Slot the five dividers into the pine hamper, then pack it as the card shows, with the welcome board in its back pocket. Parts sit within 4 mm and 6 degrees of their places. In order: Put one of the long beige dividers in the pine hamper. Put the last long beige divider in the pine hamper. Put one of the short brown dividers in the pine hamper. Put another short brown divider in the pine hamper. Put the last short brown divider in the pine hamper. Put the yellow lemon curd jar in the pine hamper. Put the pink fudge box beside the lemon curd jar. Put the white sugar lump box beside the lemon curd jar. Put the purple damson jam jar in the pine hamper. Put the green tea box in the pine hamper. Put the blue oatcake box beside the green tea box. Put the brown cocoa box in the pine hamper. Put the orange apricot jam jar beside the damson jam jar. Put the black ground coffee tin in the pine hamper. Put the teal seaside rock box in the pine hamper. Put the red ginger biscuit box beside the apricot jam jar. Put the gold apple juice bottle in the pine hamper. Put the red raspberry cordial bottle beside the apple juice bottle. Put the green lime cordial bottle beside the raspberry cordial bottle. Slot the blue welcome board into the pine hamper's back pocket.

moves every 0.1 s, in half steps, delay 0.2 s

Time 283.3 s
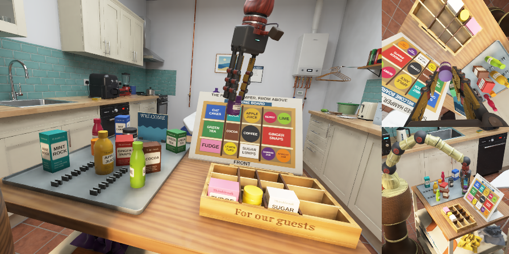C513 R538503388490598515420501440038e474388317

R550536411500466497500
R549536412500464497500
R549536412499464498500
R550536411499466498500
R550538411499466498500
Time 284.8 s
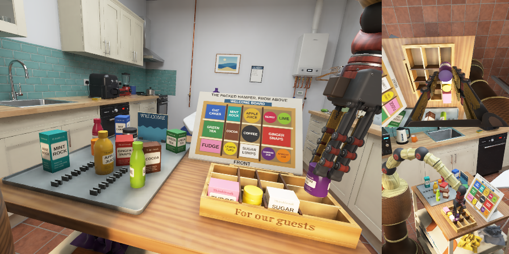C513 R570532336484599504480501402038e499406301

hold
hold
R496494498
R494494500
hold
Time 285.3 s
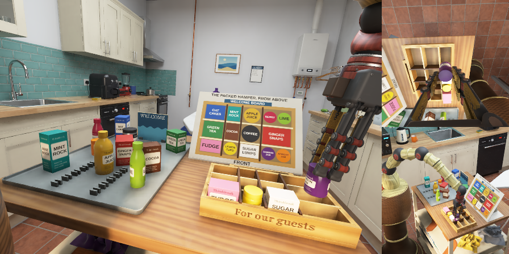C513 R570532336484599504480501402038e499406301

hold
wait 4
R496498498
R496506495
R496522495501500502500
R496536495503500500500
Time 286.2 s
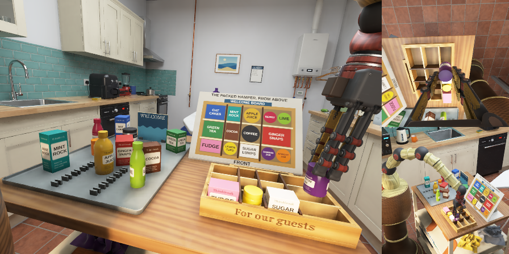C513 R570532336484599504480501402038e499407301

R497540497
R496534498
R496518498
R496506498
Re516504507
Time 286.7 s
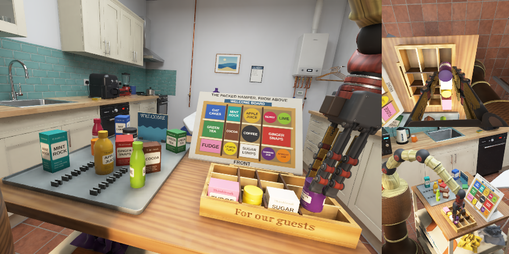C513 R570542336483598505480502402038e502412301

hold
hold
R499496498
R499498498
R496504498
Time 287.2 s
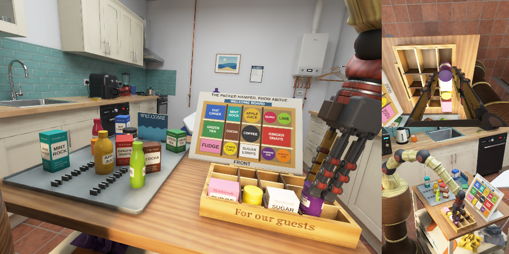C513 R569543336484599505480502402038e502411302

R496514498
R496526498
R497536500499500498515
R497528500
R496514498
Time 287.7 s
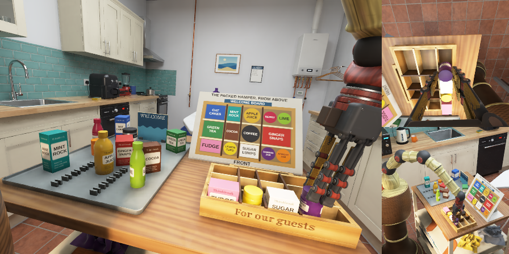C513 R569548336484599505480502402038e504415302

R497502497500500500500
hold
R496498498
hold
hold
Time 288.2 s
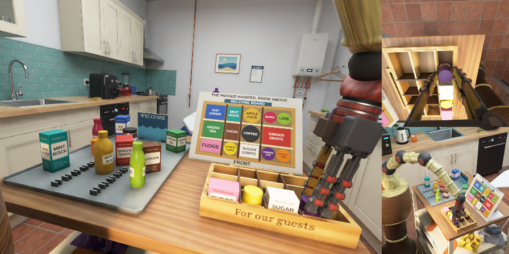C513 R569551336484599504480501402050e505417303

hold
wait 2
R497488497
R497476500
R492454506
R481440518500502500525
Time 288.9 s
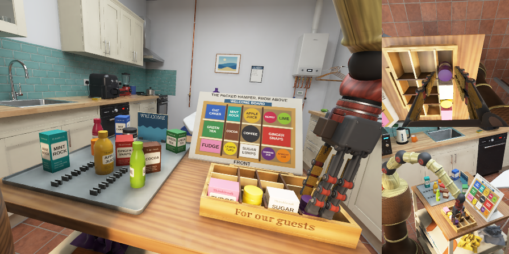C513 R569550336484599504480501402053e504416303

R465438540500506497500
R448446560500510497500
R437456574497510497500
R433460582497510497500
R432464584499512498500
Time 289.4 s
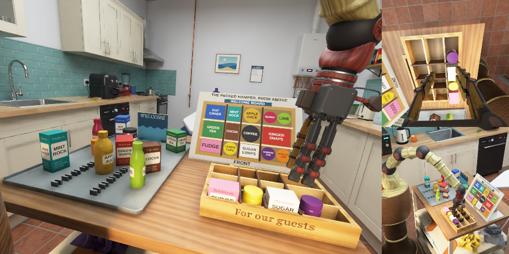C513 R559536348487599505474501403066e494404308

R432462584500512497500
R433464582500512497500
R431462582500512497500
R431464582500512497500
R430462585497510497500
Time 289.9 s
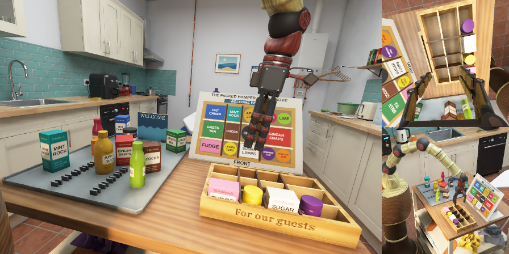C513 R541527371490599505464501407078e481395317

R430464585497510497500
R433462585500512497500
R432464581500512497500
R431464582499510498500
R431464582499510498500
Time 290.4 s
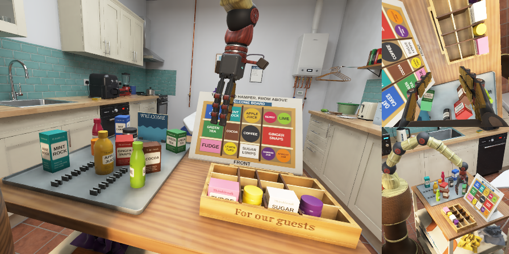C513 R523519394494600504454501411078e468391326

R432464584500512497500
R432464584499512496500
R430464585497512497500
R429470583499512498500
R430478585499510498500
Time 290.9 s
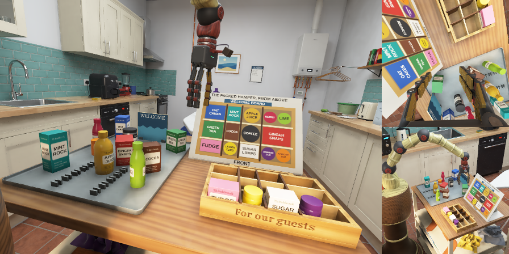C513 R505510417498600502444501417078e457391336

R432494581500510497500
R437514574500510497500
R450534558499508498500
R465544542499506498500
R481536521
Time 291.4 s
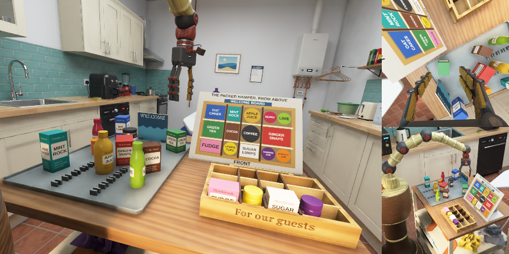C513 R488511437500600500437500423078e450399349

R494516505
R499502496
hold
hold
hold
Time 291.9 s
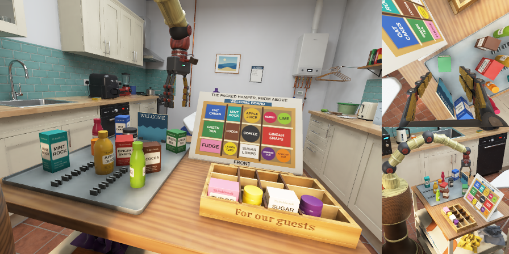C513 R486516440501600500436501423078e449402352

R500498500
hold
R500498497
R502500499
R503512500
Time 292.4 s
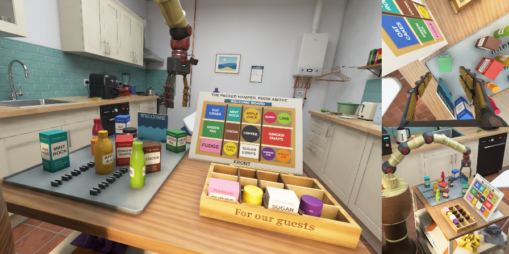C513 R486517441501600500436501423078e449403352

R503528503
R501546502
R500554500
R499556496
R499556496
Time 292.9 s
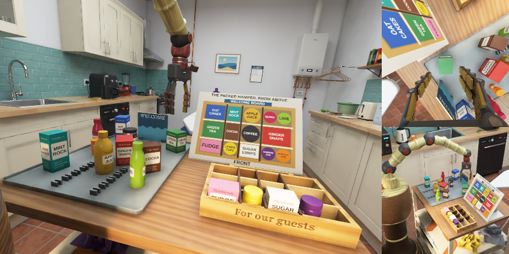C513 R487526442500600500436500423078e450409355

R499556496
R499554498
R497552497
R499542498
R500530497503500500472
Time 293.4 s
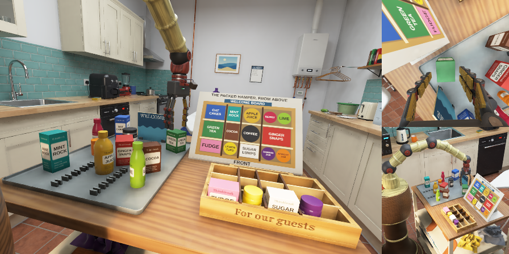C513 R487542442500600500436500423078e452417359

R500514497
R499504496500500500500
hold
R499498498
hold
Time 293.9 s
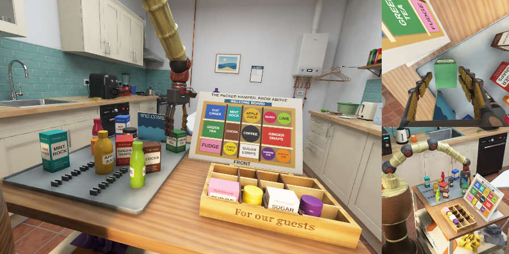C513 R487547442500600501436501423068e453420360

hold
hold
hold
hold
hold
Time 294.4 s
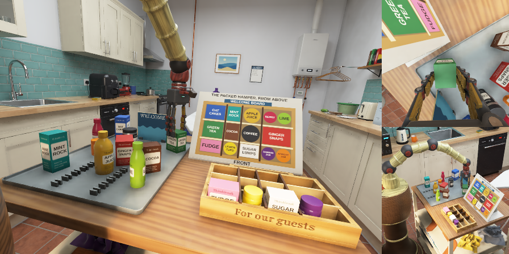C513 R487547442500600500436500423056e453420360

R502498499
hold
hold
R500490497
R500476497
R500448497
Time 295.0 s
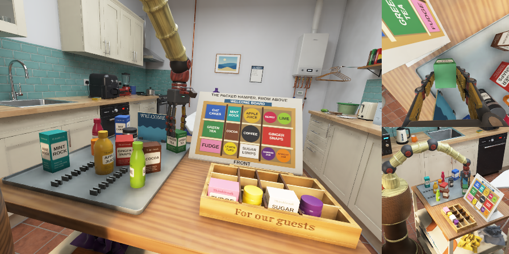C513 R487547442500600500436500423056e453420360

R499422496
R497398497
R496390495
R499384498
R499388496
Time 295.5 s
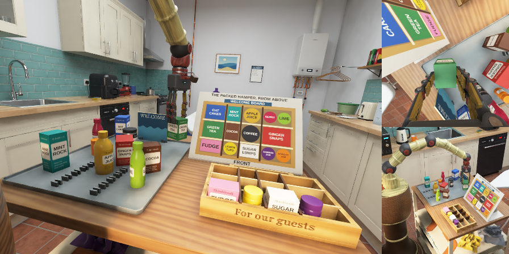C513 R487527441501600501436501423056e450408354

R504396486500498500500
R511410470500496500500
R526442444498492501500
R538474421498486501500
R543504406500484500500
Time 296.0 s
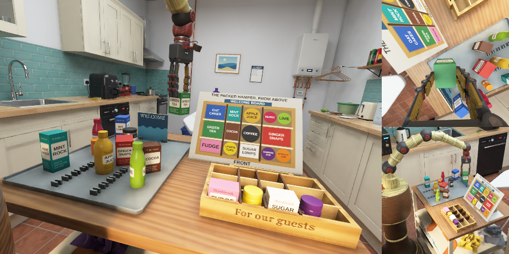C513 R490503435501600501438501421056e449394345

R548516402500484500500
R548522399499484498500
R547524400499482498500
R544524400499482498500
R544526400499484498500
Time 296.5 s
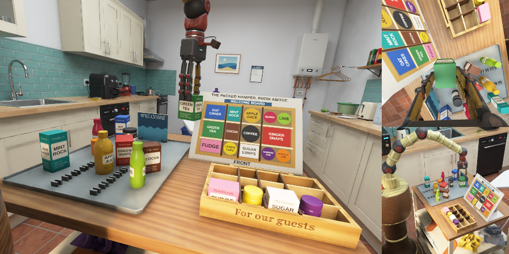C513 R503508410500600502451502413056e454386331

R545526399499484498500
R545526399497484500500
R545524402497484500500
R545526402499484498500
R544530403499484498500
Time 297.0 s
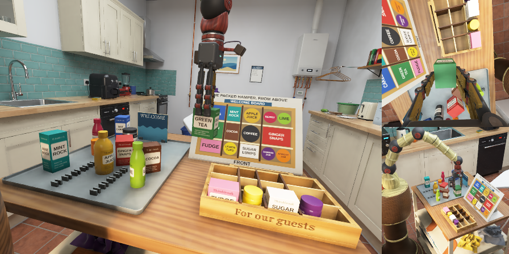C513 R516516383500600501465501406056e460383320

R541532405499484498500
R534534422499486498500
R526534441499490498500
R512526464499494498500
R504514483
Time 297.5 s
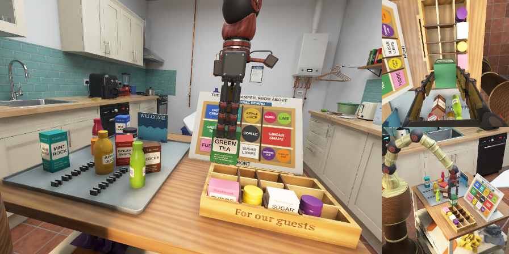C513 R527525362500600501478501402056e468384312

hold
hold
hold
hold
hold
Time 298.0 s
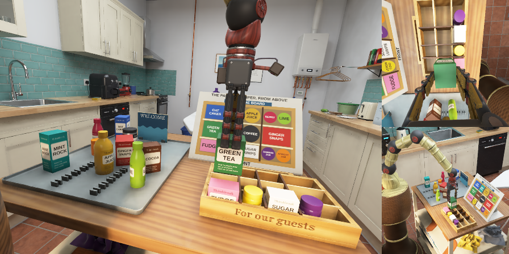C513 R527528360501600501479501402056e469385312

hold
hold
R494496500
hold
hold
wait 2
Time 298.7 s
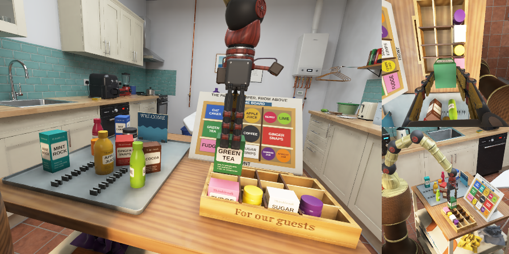C513 R527528360501600501479501402056e469385312

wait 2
R497500500
R496506501497500500500
R496520501
R496534501
R496538498
R496530498
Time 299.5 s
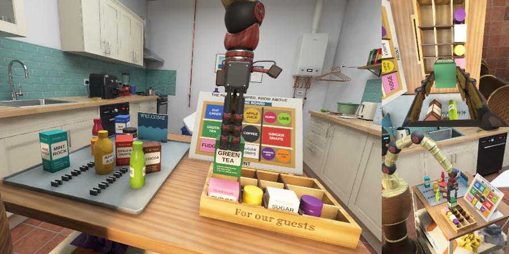C513 R527531360501600499479500402056e471388314

R497516497
R497506497
hold
hold
R497496500
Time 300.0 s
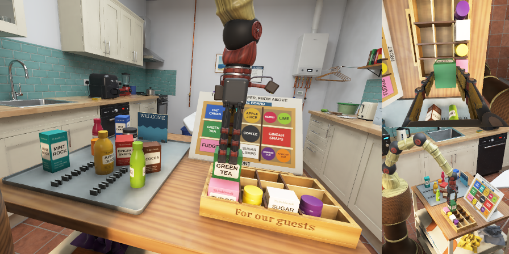C513 R527538360501600500479500402056e472391316

hold
R496498498
R497504497
R497514497
R499526498499502498500
R497536500499502498515
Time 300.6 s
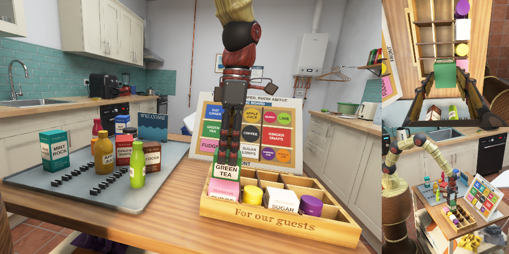C513 R527540360501600499479500402056e473392316

R496530498
R496516498
hold
hold
hold
